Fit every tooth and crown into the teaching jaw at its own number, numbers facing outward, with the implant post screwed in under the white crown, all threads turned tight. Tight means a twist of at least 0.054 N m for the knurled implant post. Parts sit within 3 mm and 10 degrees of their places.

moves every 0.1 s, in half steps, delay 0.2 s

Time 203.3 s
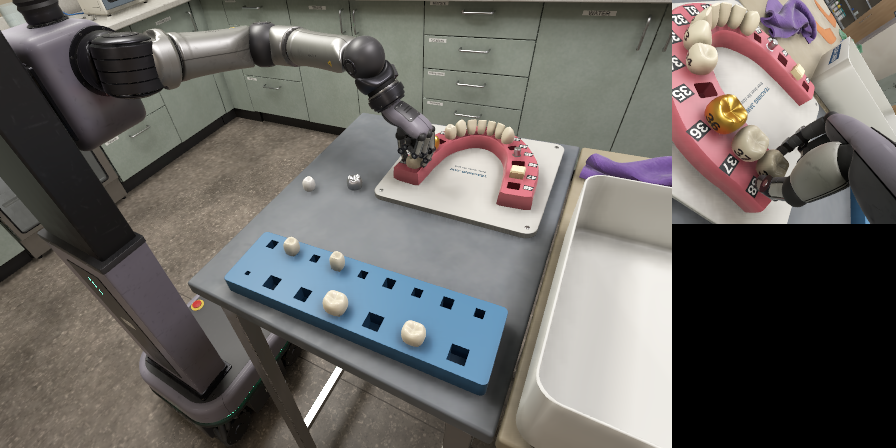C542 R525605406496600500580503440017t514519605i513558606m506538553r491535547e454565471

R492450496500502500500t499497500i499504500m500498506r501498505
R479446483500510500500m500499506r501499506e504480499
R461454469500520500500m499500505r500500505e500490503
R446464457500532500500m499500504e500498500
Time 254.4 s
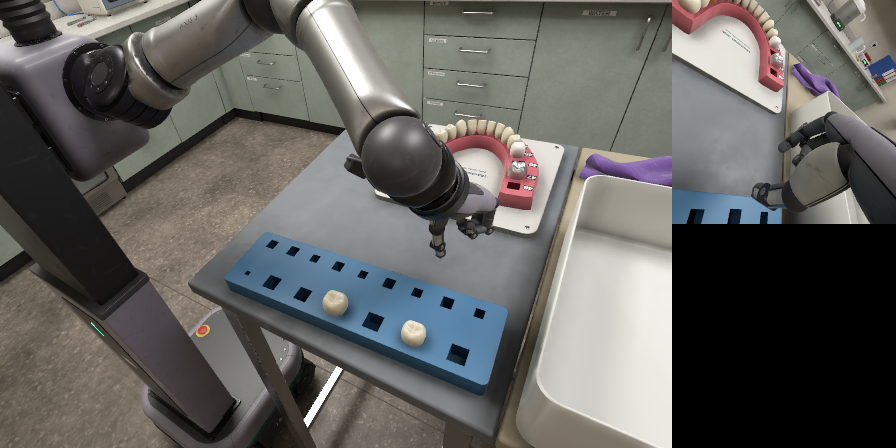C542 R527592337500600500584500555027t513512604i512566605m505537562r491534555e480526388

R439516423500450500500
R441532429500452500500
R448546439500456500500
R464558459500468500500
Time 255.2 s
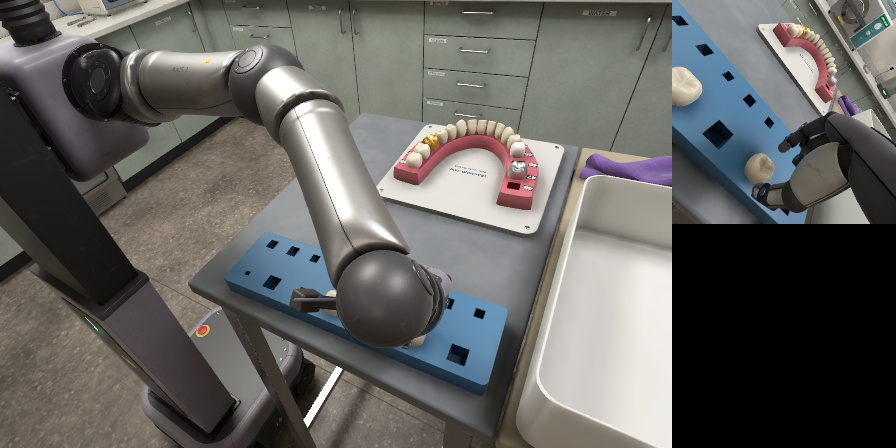C542 R511604316500600501549500587027t513512604i512566605m505537562r491534555e475544361

hold
hold
hold
hold
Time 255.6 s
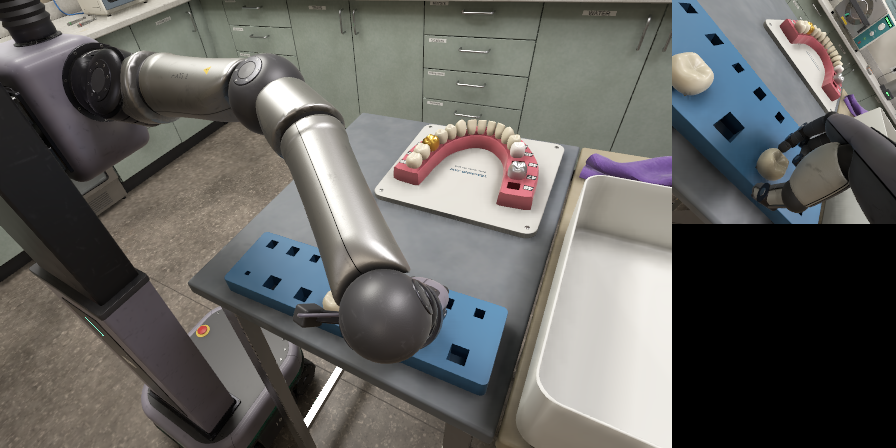C542 R511607316500600500549500587027t513512604i512566605m505537562r491534555e475546360

hold
R500500503
R501500504
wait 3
R498498504t500504500i500496500
R498500504t500505500i500495500
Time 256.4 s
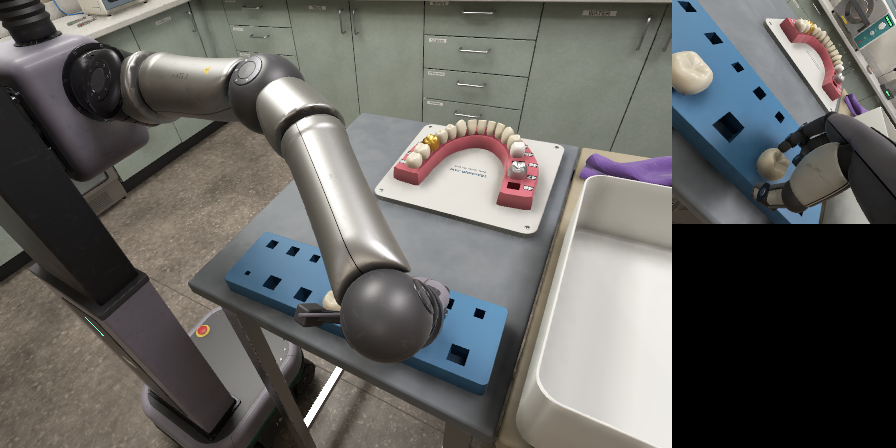C542 R511608316500600500549500587027t513512604i512566605m505537562r491534555e475546360

Rt500505500i500495500
Rt500505500i500495500
Rt500504500i500495500
Rt500504500i500495500
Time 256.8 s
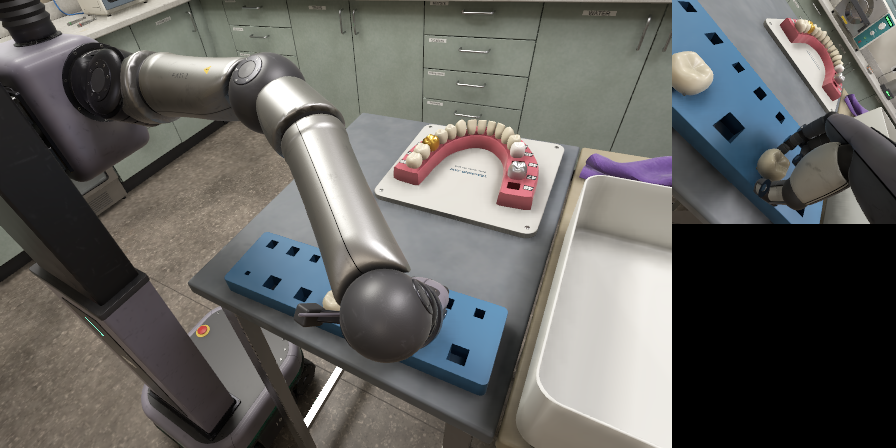C542 R511608316500600500549500587020t513517605i512561605m506537562r491534555e475546360

Rt500504500i500495500
Rt500501500i500498500
Rt500505499i501494499r500500499
Rt501510497i502490497m500500497r500500497
R497490502t501511497i502489497
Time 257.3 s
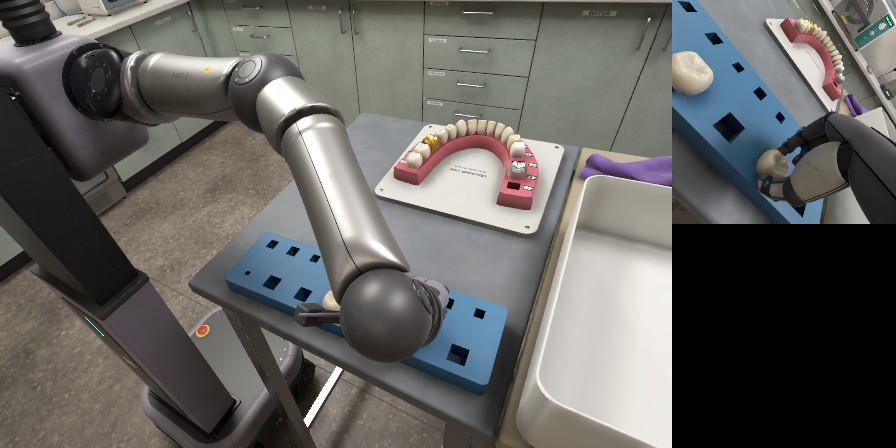C542 R511608316500600500549500587015t513520605i512557606m506537562r491534555e475546360

R497478502t501512497i502488497
R498460504499502498500m500500497r500500498
R501444504r500500498
R506428513499512498500m500500497r500500498
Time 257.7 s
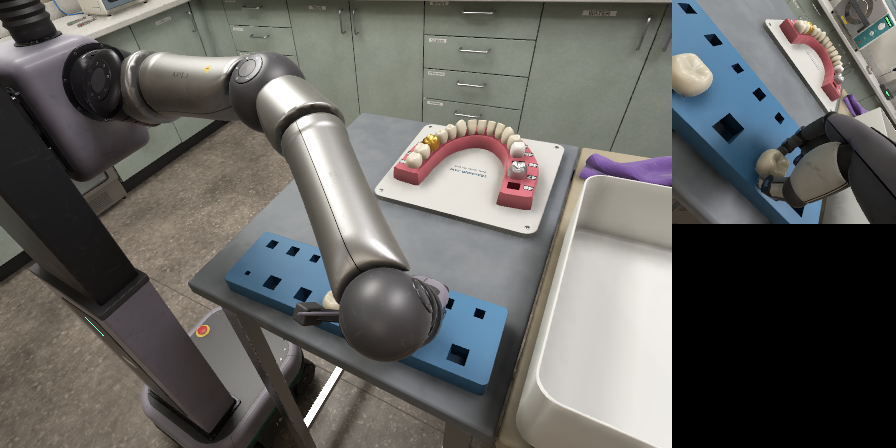C542 R511607316500600500549500587013t513521604i513556605m506537559r491534553e475545361

R517422525500522500500
R531428541500534500500m500500498r500501498
R542440556500542500500
R550458568498548501500m500500498r500501498
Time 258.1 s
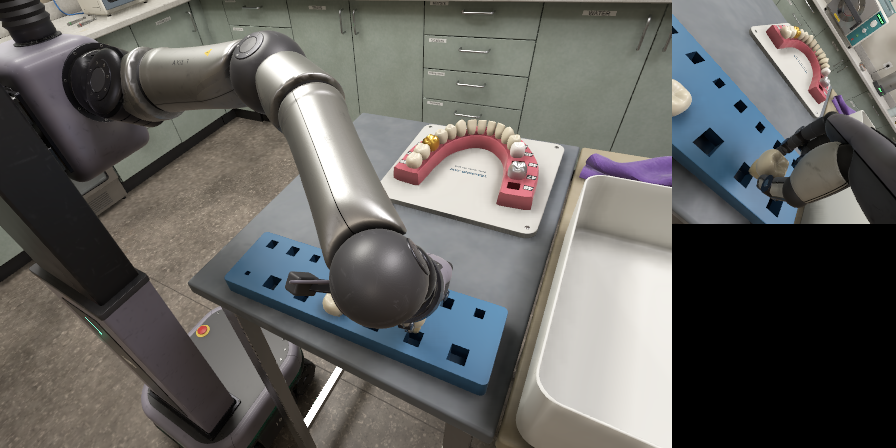C542 R512596318501600500554500584013t513521604i513556605m506537556r491534550e476540365

R556472576500550500500e513450588
R558484579501550502500
R559492581501550502500m500501499r500501499
R558496579500550500500
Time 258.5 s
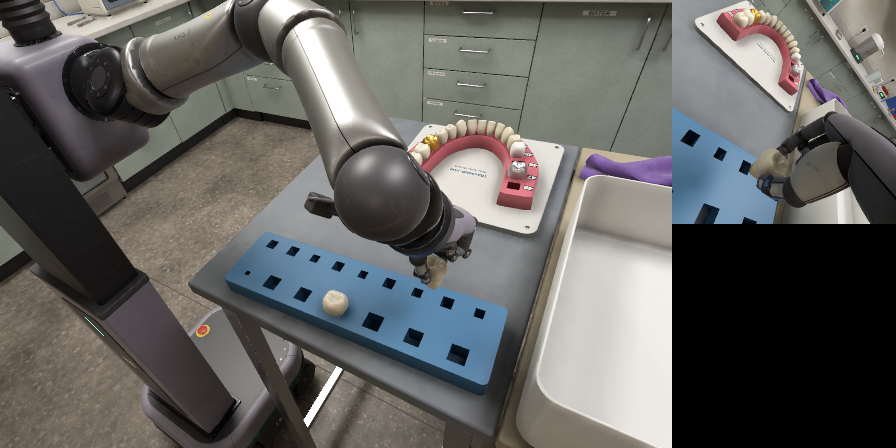C542 R520588327500600499574500567013t513521604i513556605m506537554r491535548e479529377

R558498579500550500500
R558498579500550500500
R559498578500550500500e498496587
R559498578500550500500e496504588
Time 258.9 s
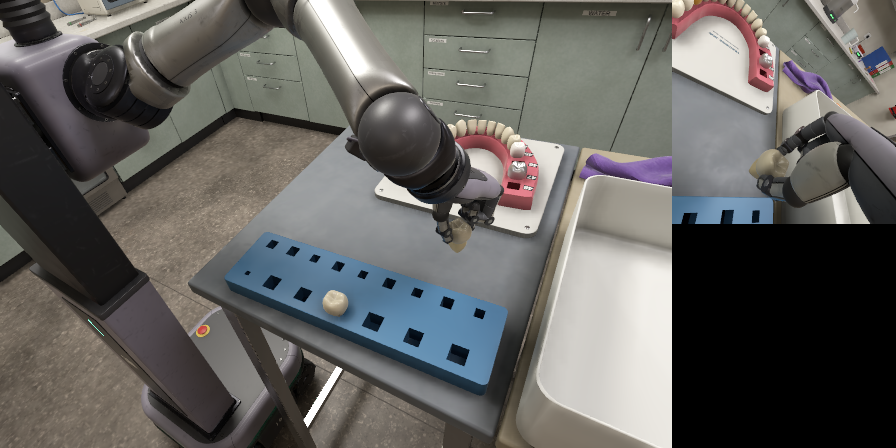C542 R530588340500600500590500543014t513521604i513556605m506538553r491536547e479524392

R559498578500550500500e494510585
R558498579499550498500e491514582
R558498579499550498500e491520577
R558498579499550498500e491530575
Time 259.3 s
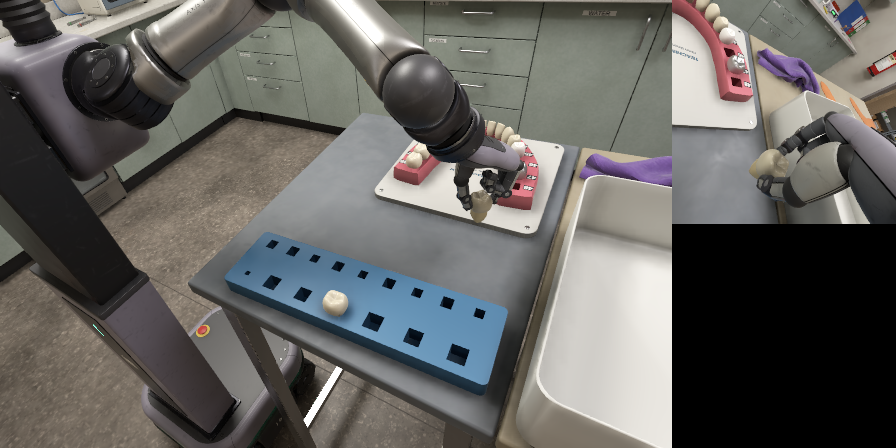C542 R540588353499600500599501515014t513521604i513556605m506538553r491536547e479523407

R559500578500550500500t502512498e492540569
R558502576500550500500
R558504576500550497500
R557510575500544497500
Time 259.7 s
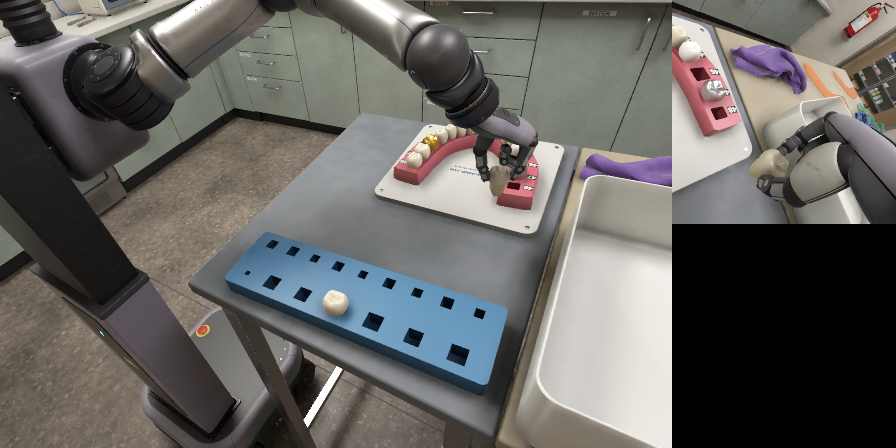C542 R550588366499600500599501486014t513521604i513556605m506538553r491536547e477528420

R553518573500536497500
R538532551500524500500
R521546529e506552508
R507544510e506538501
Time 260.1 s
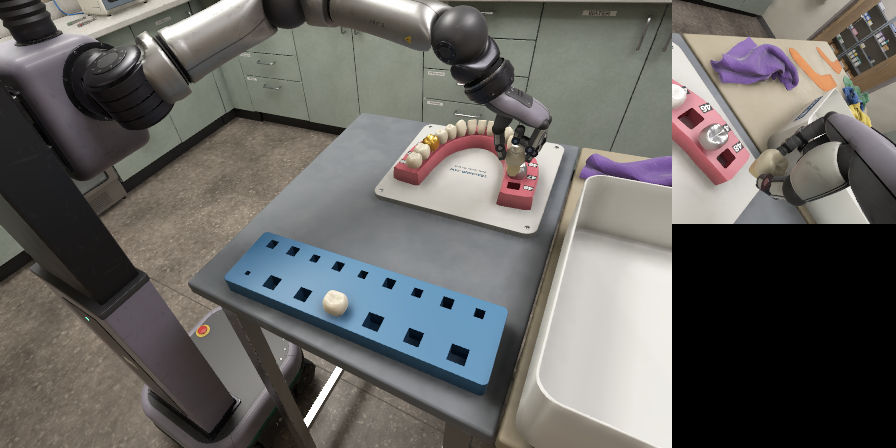C542 R560589379500600500592500461013t513521605i513556606m506538553r491536547e477536427

R500536503e504526499
R498520501e500512500
Re500502497
hold
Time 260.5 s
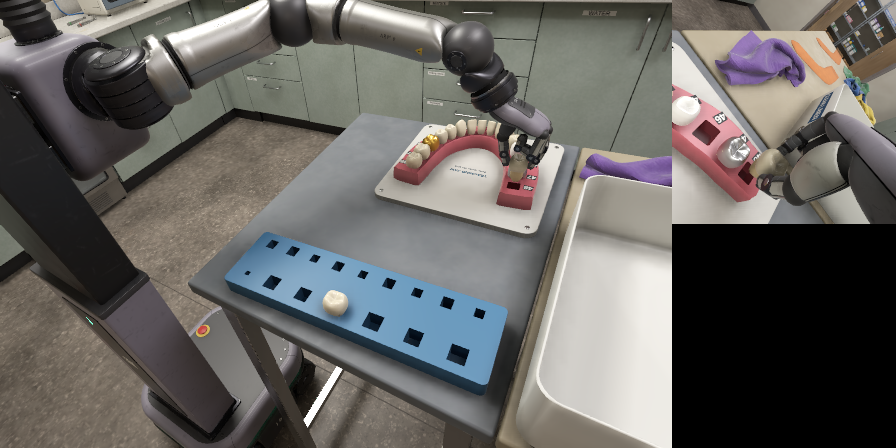C542 R563597383499600500590501456013t513521605i513556606m506538553r491536547e477543428

hold
hold
hold
hold
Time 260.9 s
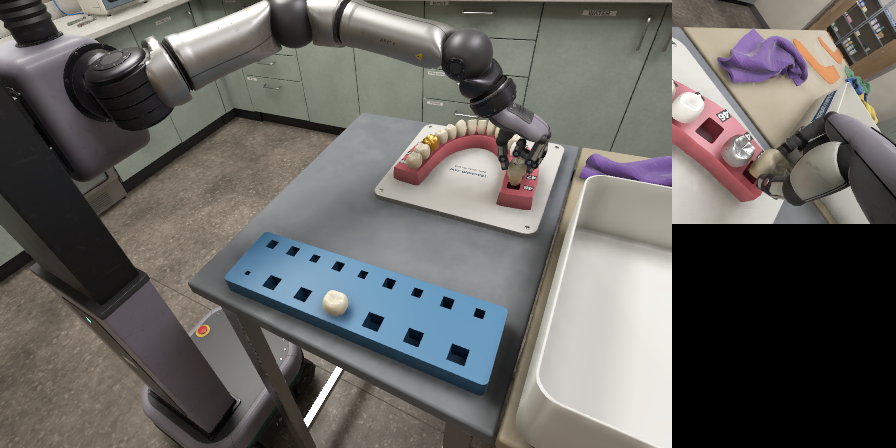C542 R563598383499600500590500456013t513521605i513556606m506538553r491536547e477543428

hold
R497496500
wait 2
R498500497501504502500
R497502495501506504500
R497506495
R498510497
R497514500
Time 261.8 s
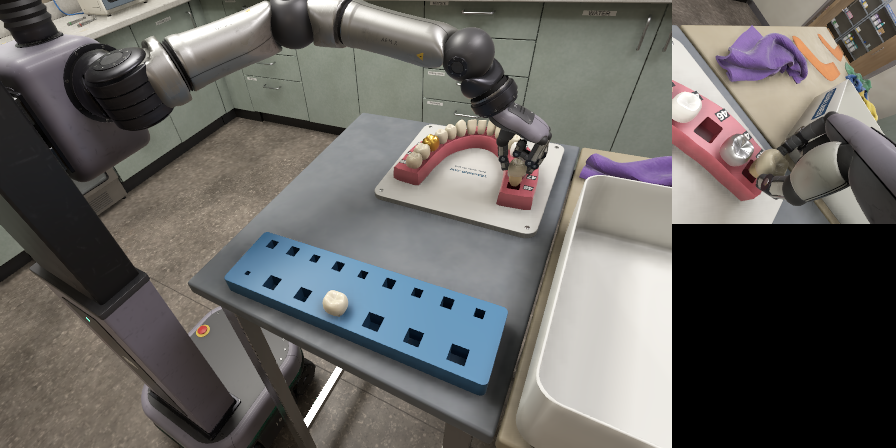C542 R563598382498600500589502455013t513521605i513556606m506538553r491536547e478544428

R497518500
R497522500
R497524500
R497522500
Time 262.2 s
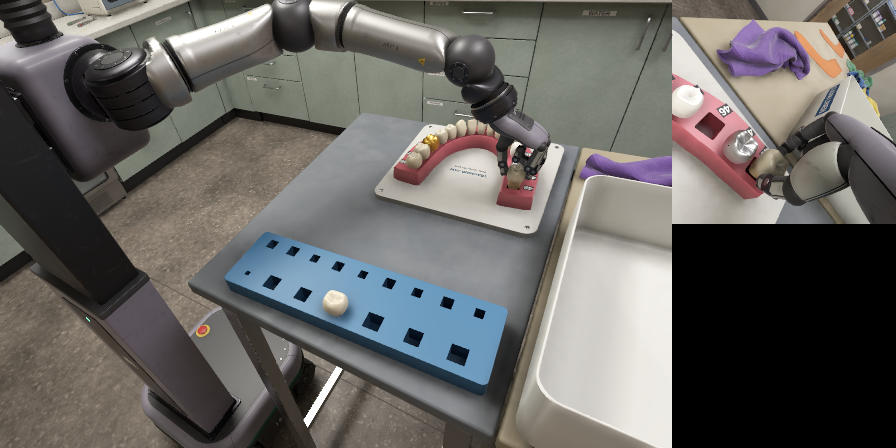C542 R563601382497600500589502454013t513521605i513556606m506538553r491536547e478545427

R497518500
hold
hold
hold
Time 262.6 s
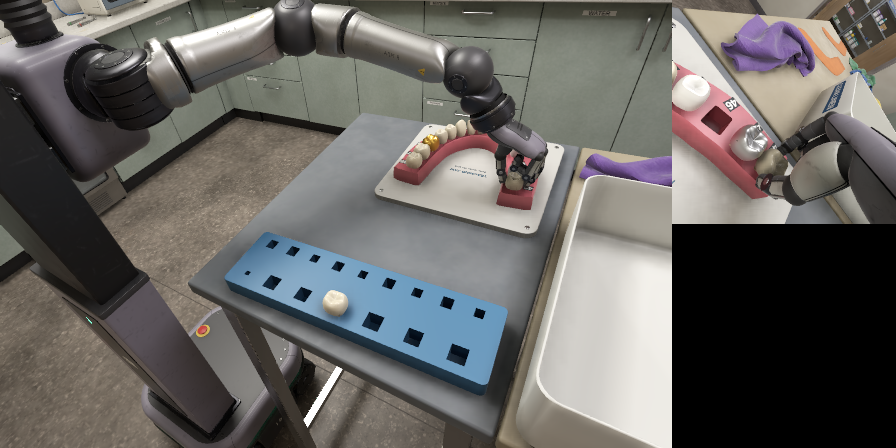C542 R563605382497600500589502454013t514521605i513556605m506538553r491536547e478547427

Rt500506499i500494499
R497498500t500499500i500499500
R497496500t500498500i500501500
R497492500t500497500i500503500
R498486501t500497500i500504500
R498476501t499493500i500508500m500499502r500499502
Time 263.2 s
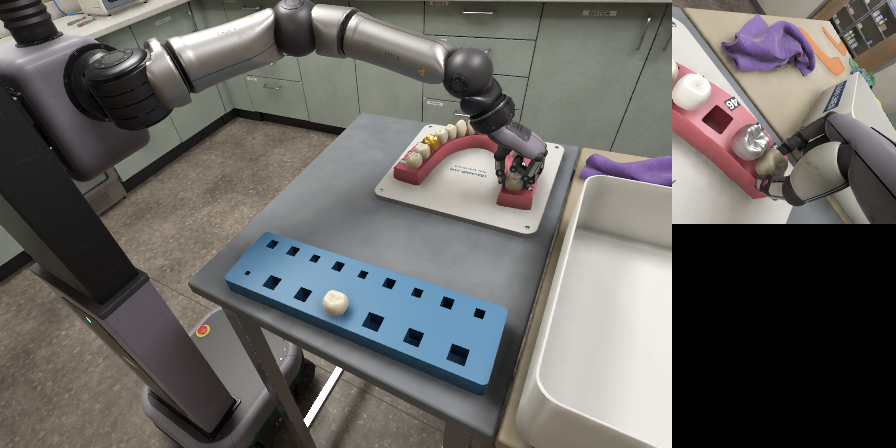C542 R563605382497600500589502454016t514519605i513557606m506538553r491536547e478547427

R497462500t499492500i500509500m500499506r500499504e497488502
R491450494500498500500t499495500m500498506r500499504e495478503
R470446482500486500500m500500506r500499505e492460506
R447450466500474500500r500499504
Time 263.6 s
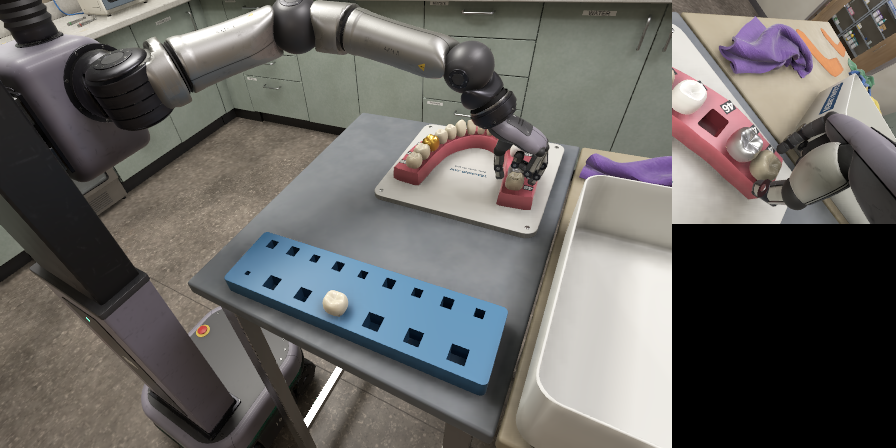C542 R563602382497600500589502454025t513513605i513565606m506537555r491535549e478545427

R428462453500462500500m500500503r500499503
R417476448500456497500e487422482
R412488444500452497500r500500501e492432471
R411494443499450498500
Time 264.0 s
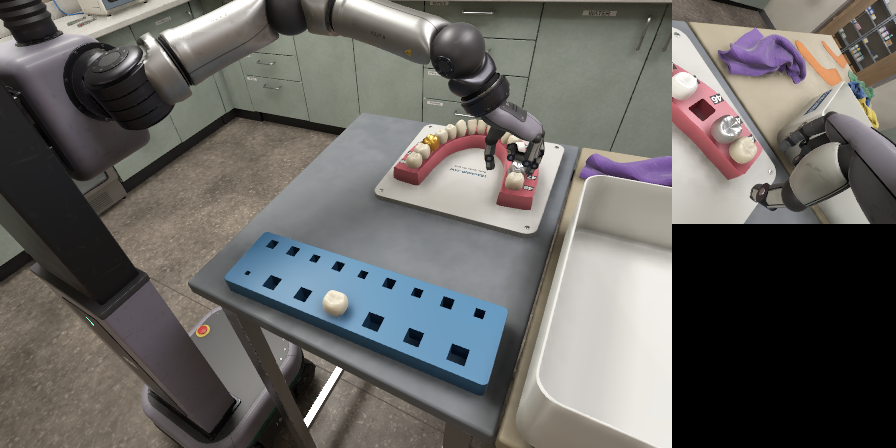C542 R556594377497600500594502465029t513511605i513568606m506537561r491534554e476536428

R413496442500450500500
R413498442500450500500
R413498442500450500500
R411500443500450500500e509480440
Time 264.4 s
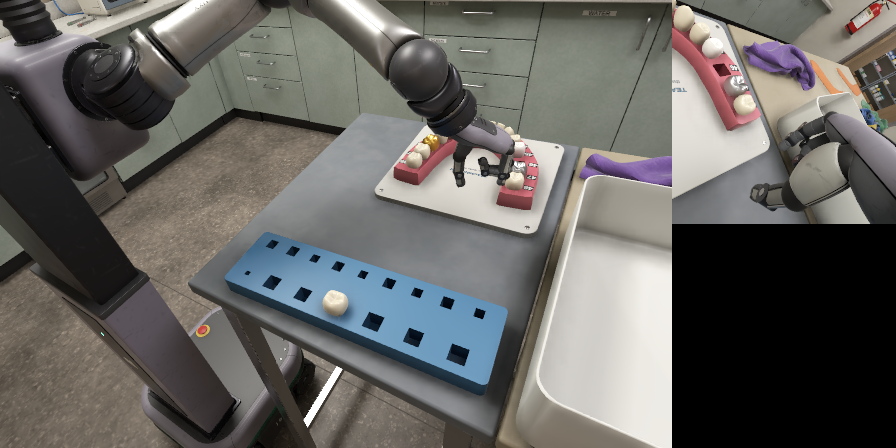C542 R542592368499600500600501492029t513511605i513568606m506536562r491534555e475525422

R412498444500450500500e511490439
R412500444500450500500
R414498443500450500500
R411498443500450500500
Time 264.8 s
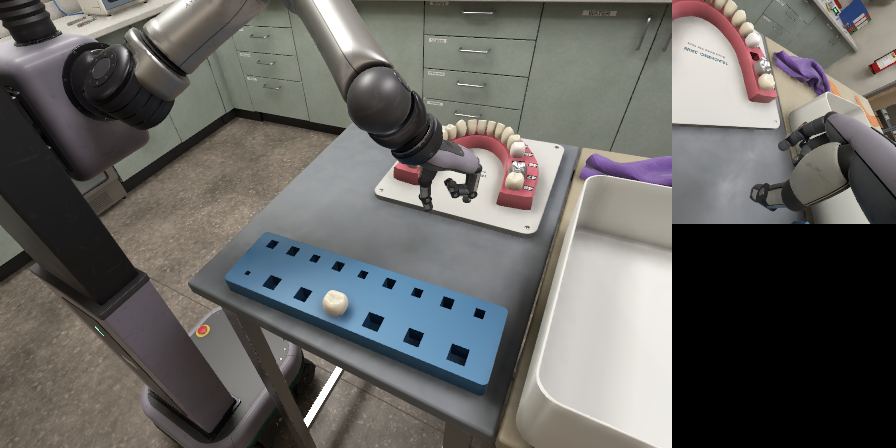C542 R528593358499600499598501521029t513511605i513568606m506536562r491534555e476521412

R411498443500450500500
R411500443500450500500
R412500444500450500500e510522424
R414502443500450500500e510528427
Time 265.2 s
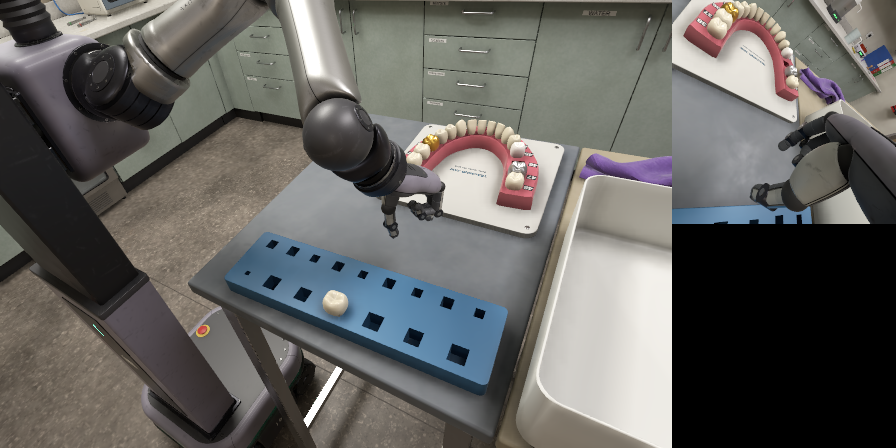C542 R513592348500600499588501548029t513511605i513568606m506536562r491534555e478520401

R414508443501450502500
R415516445501450502500e499528422
R421532450501454502500e494524421
R432546459500460500500
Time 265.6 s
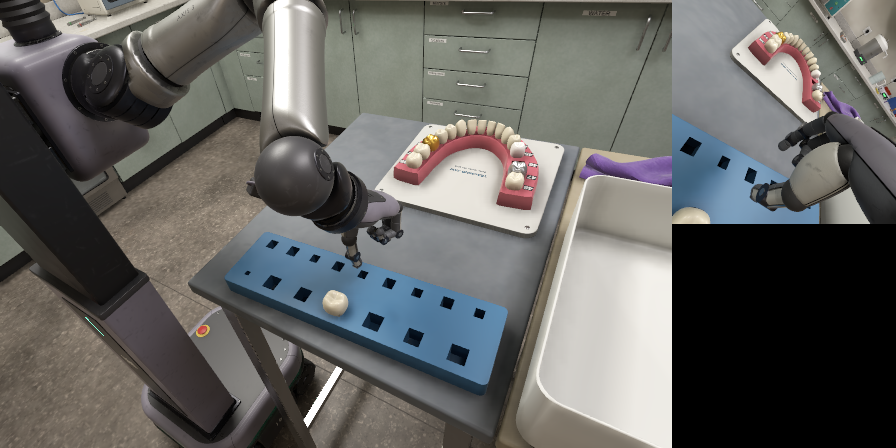C542 R499593338500600499570500571029t513511605i513568606m506536562r491534555e479524389

R454558473500472500500
R475560486
R490550497500494500500
R496536501
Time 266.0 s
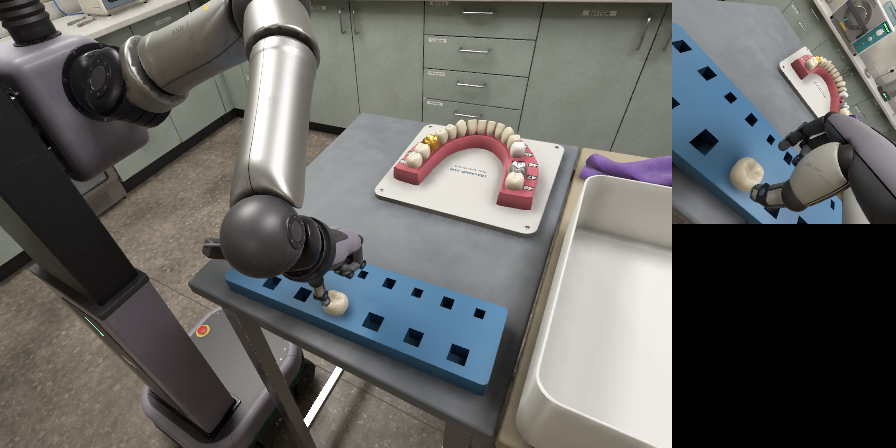C542 R487600331500600500551500586029t513511605i513568606m506536562r491534555e478528377

R500520503
hold
hold
hold
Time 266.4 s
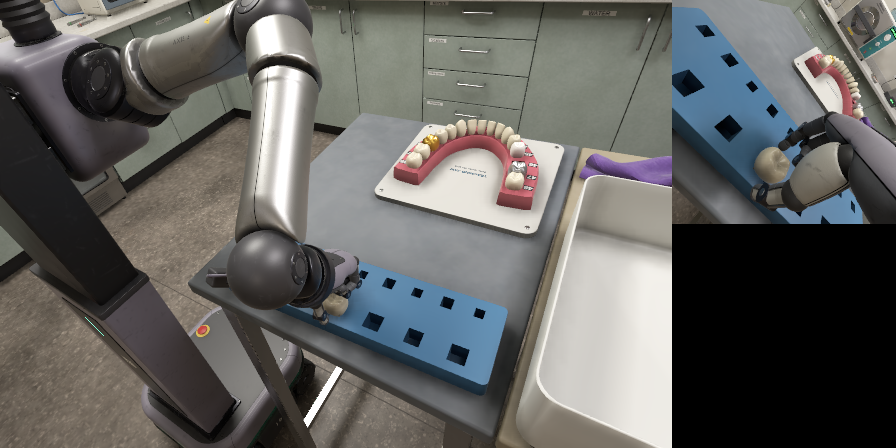C542 R486607330500600500549500587029t513511605i513568606m506536562r491534555e478531374

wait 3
R500498503
hold
hold
R498500504t500505500i500495500
hold
R499500506t500505500i500495500
R500500503t500505500i500494500
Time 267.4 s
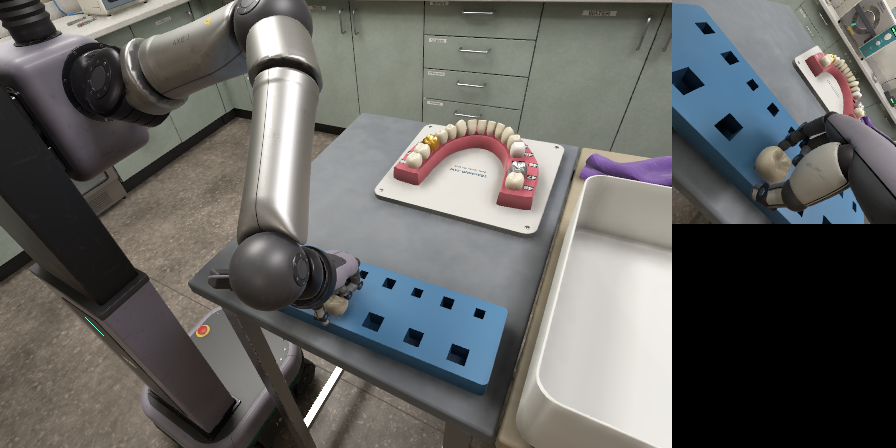C542 R487608330500600500549500587027t513512605i513567606m506536562r491534555e478531374

Rt500505500i500494500
Rt500505499i500493499
Rt500501499i500498499
Rt500505499i500494499
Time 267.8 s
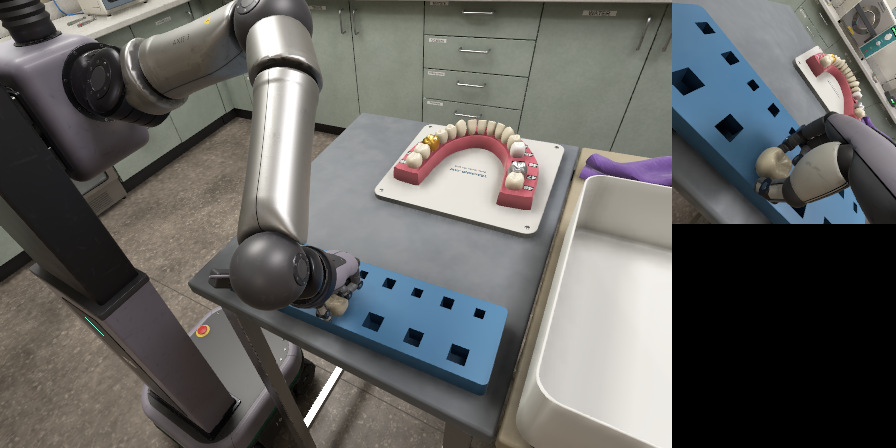C542 R487608330500600500549500587018t513518605i513560606m506536562r491534555e478531374

R500498503t500510498i501490498m500500498r500500498
R500496503t501513497i502488497m500500497
R500490503r500500497
R500478503t501513497i501488497m500500497
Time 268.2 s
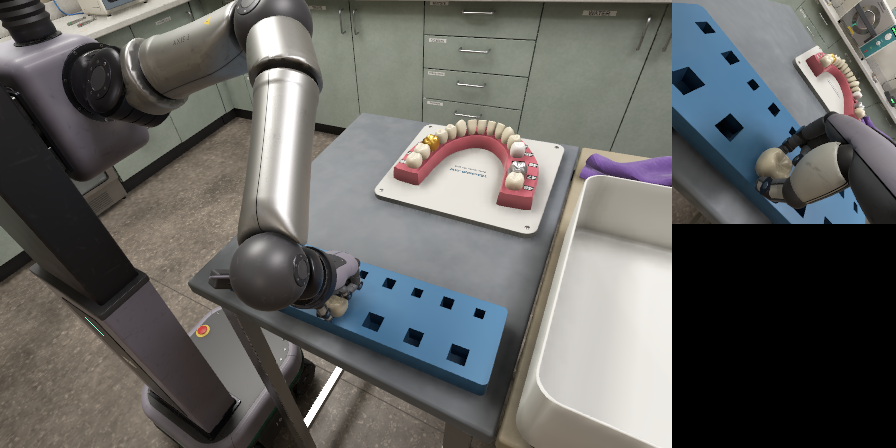C542 R487608330500600500549500587016t513519605i513558605m506536561r491534554e478531374

R500460503m500500497r500500498
R501444504500502500500r500500498
R511428512500512500500m500500497r500500498
R524418524500522500500e489446540
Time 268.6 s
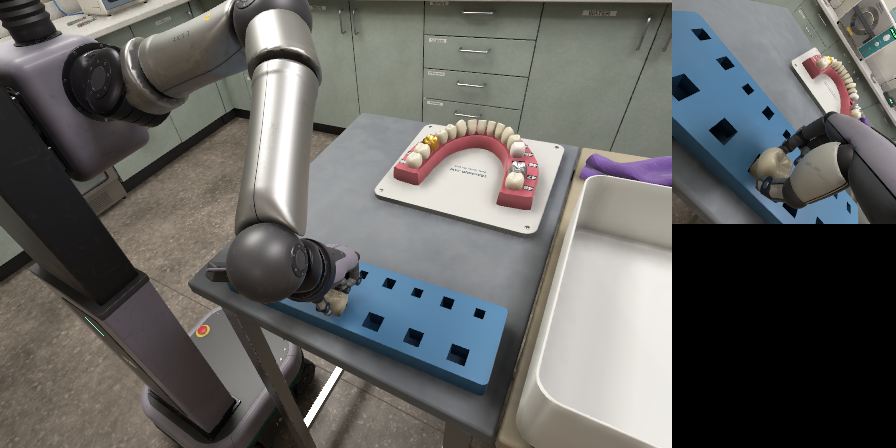C542 R487604330500600500549500587015t513519604i512558605m506536557r491534552e478530375

R552422547500534500500m500500497r500501498e487436558
R576436564500544500500
R595458580500548500500
R605478587500550500500i502488497m500501499r500501498
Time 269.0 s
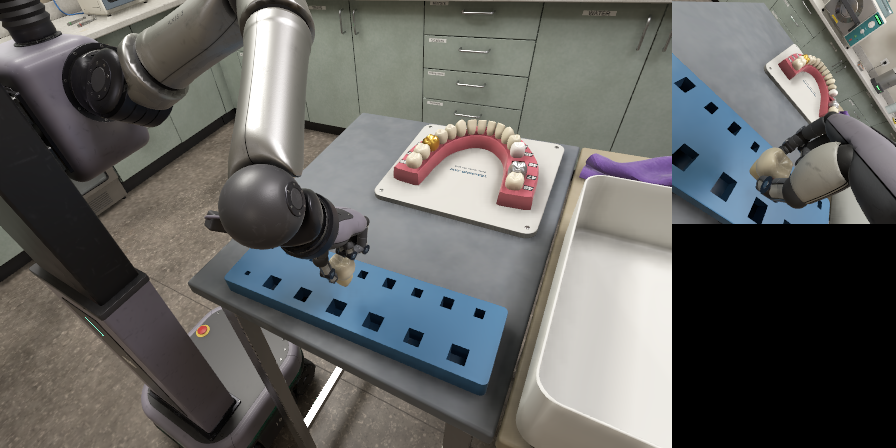C542 R492591335500600500560500580015t513519604i512558605m506536554r491535549e477523381

R609490590500550500500
R609496590500550500500e491490592
R608496591500550500500e491500592
R608498591500550497500e492508589
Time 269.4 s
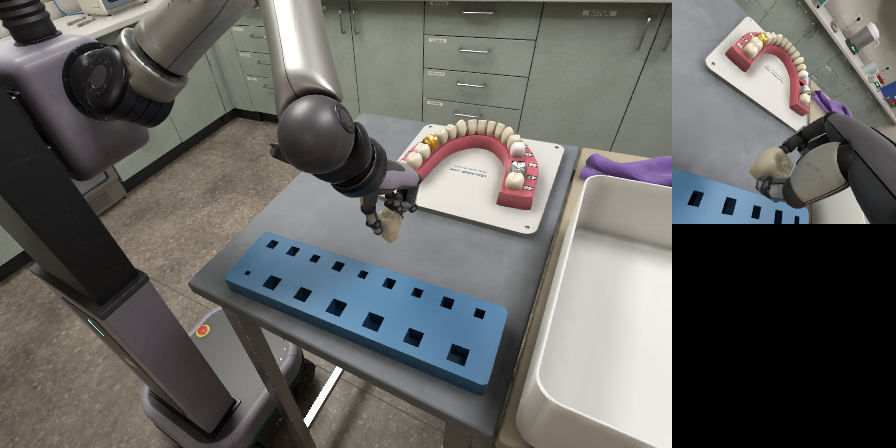C542 R510588349499600500581501559016t513519604i512558605m506537553r491536547e475515396

R608498591500552497500e491512585
R608498591500552497500e490520580
R608498591500550500500e492530576
R609498590499550498500e495538569
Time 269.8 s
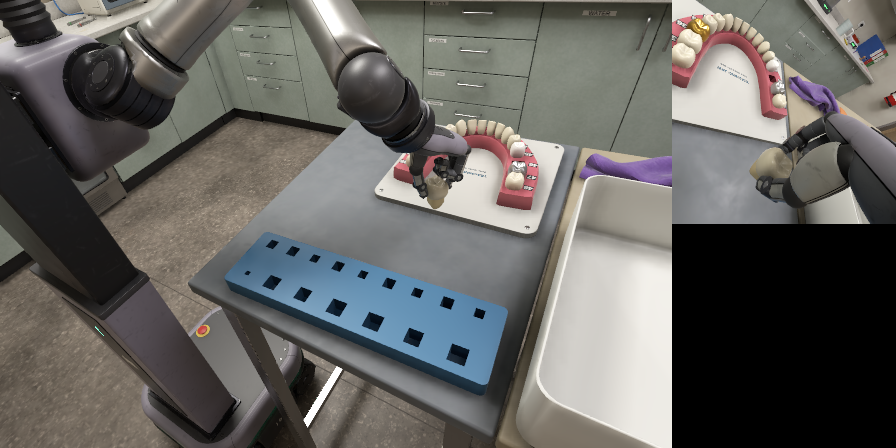C542 R528588363499600500594501533016t513519604i512558605m506537553r491536547e474516411

R609498590499550498500e500550563
R609498590499550498500e503558554
R608500588500550497500e509570545
R607502586500550497500e516580530
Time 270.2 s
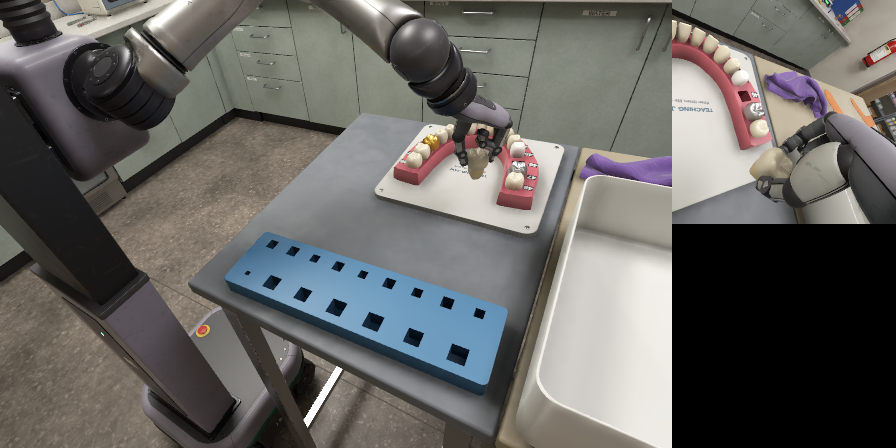C542 R547588378499600500600501505016t513519604i512558605m506537553r491536547e473521423

R598508580500546497500e522586514
R587518571499538498500
R558534547499526498500
R531546527
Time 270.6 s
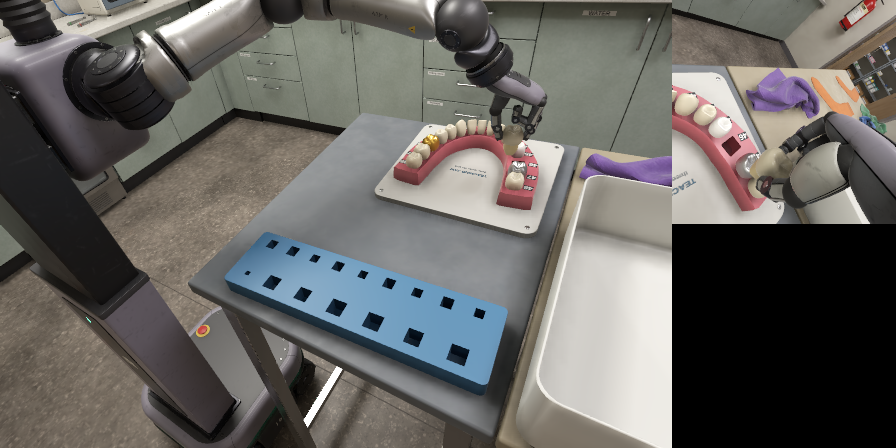C542 R564589393499600500597501477016t513519604i512558605m506537553r491536547e475534429

R510546510
R500536503
R497520500
R497508500
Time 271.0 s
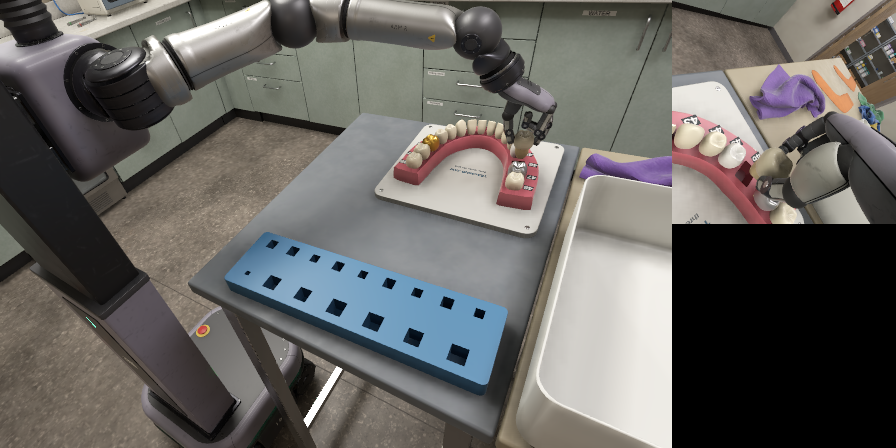C542 R570596397500600499595500469016t513519604i512558605m506537553r491536547e477543428

hold
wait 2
Rt500512498m500501500
hold
R496496498
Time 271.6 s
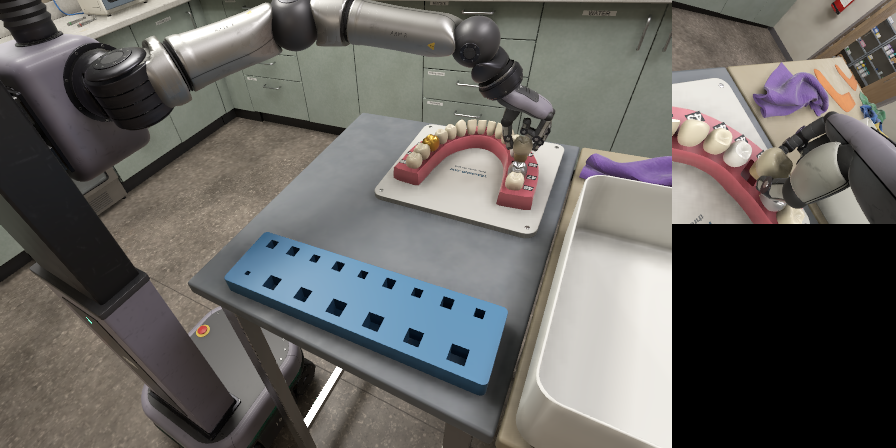C542 R570598397500600500595500469016t513519604i512558605m506537553r491536547e478545428

hold
hold
hold
R498500501501498502500
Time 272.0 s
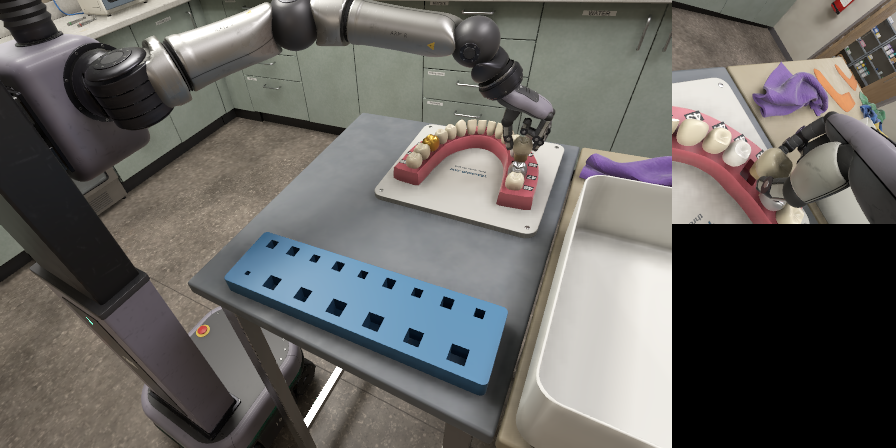C542 R570598397500600500595500469016t512519605i512558605m506538553r491536547e478544428

R497502502502496503500
R498506501
R498510501
R497516500501500502500
R497520500
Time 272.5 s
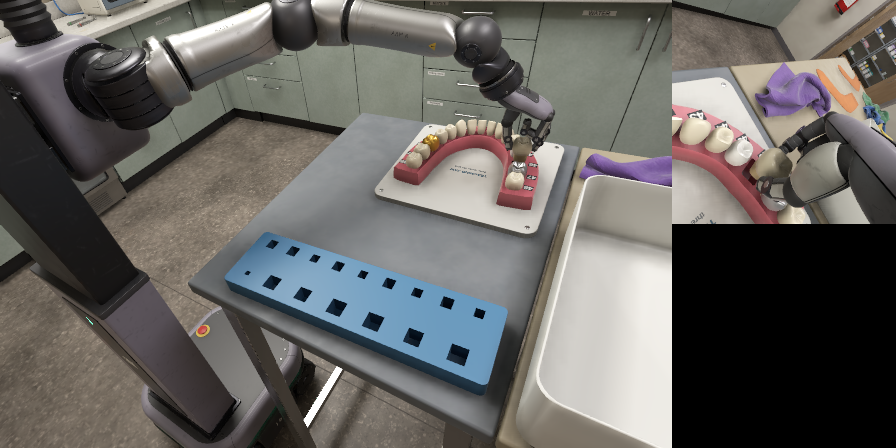C542 R570598398499600500596501471016t512519605i512558605m506538553r491536547e478544427

R497522500
R497522500
R498520501
R498518501
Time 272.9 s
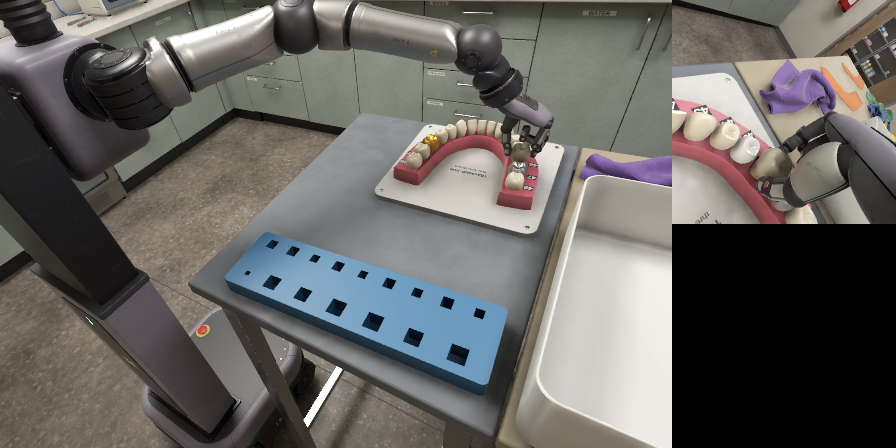C542 R570602397498600501596502471016t512519605i512558605m506538553r491536547e479546426

hold
R497504500
hold
hold
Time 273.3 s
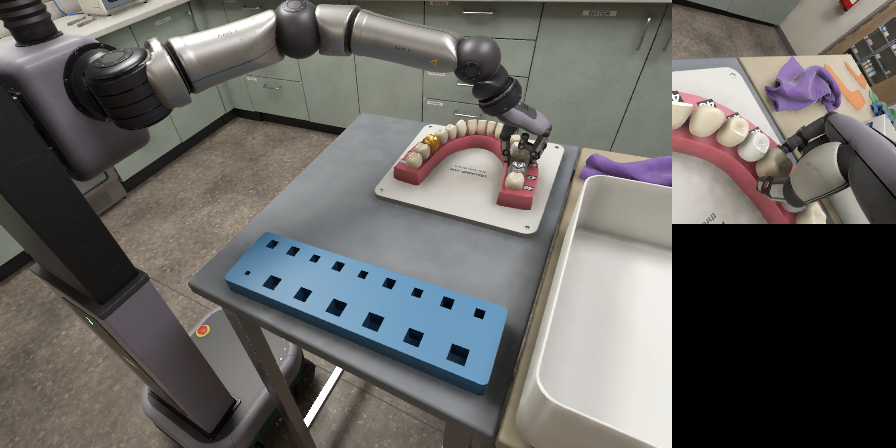C542 R570605398498600501596502471016t512519605i512558605m506538553r491536547e479548426

R497498500t501506499i501494499
R497496500t499500500i500500501
R497494500t500498500i500502500
R497492500t500497500i500502500
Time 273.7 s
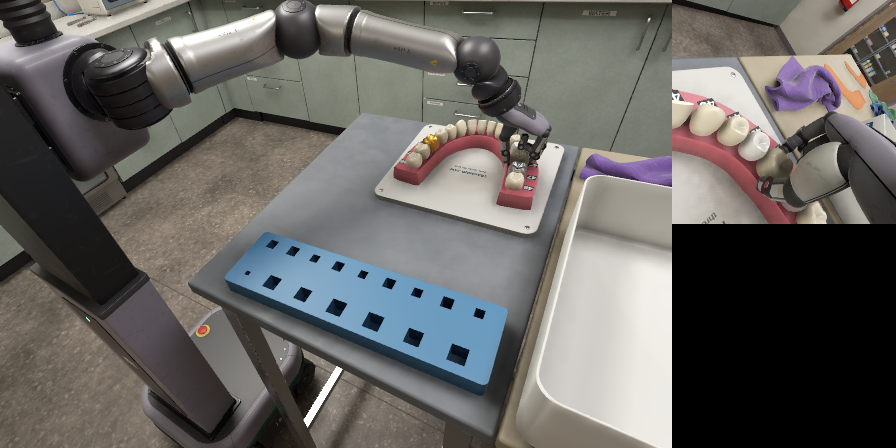C542 R570605398498600501596502471016t512519605i512558605m506538553r491536547e479548426

R498486501t500496500i500503499e498500501
R498476501t500493500i500507500m500499502r500499502e498496501
R498460501t500492500i500509500m500499505r500499504e497490502
R496446501t501494500r500498505
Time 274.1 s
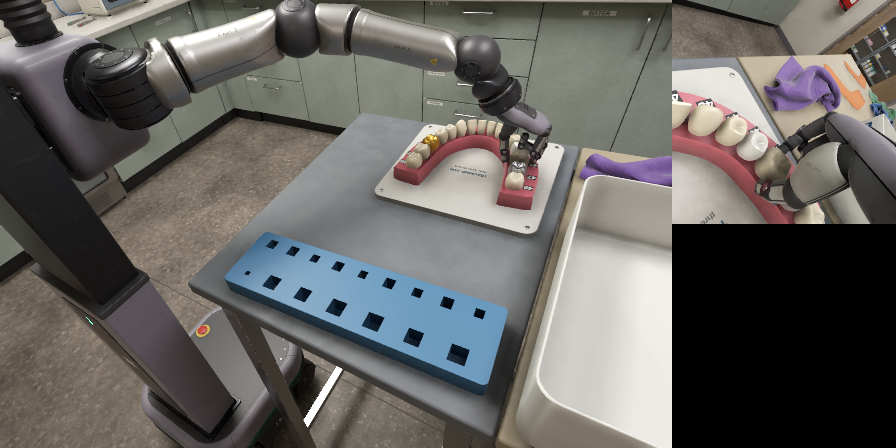C542 R570604397498600501596502471021t512516605i512561606m506538553r491536547e479547426

R490426500m500500505r500499505
R478412500m499500505r500499504
R456402499r500500503
R429404503e453434552
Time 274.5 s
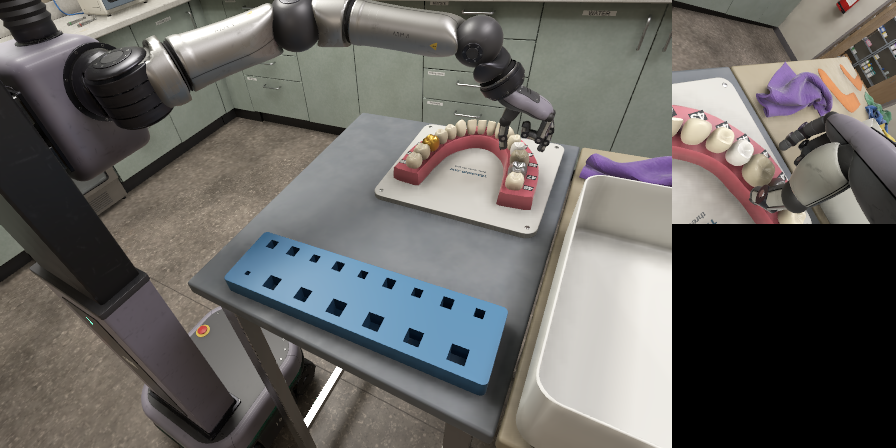C542 R570597398498600501596502471032t512509605i512569606m506537558r491534552e478544427

R399422502m500500501e437432566
R379444504e422438574
R366468504e416446571
R360486503498500501500e412456566
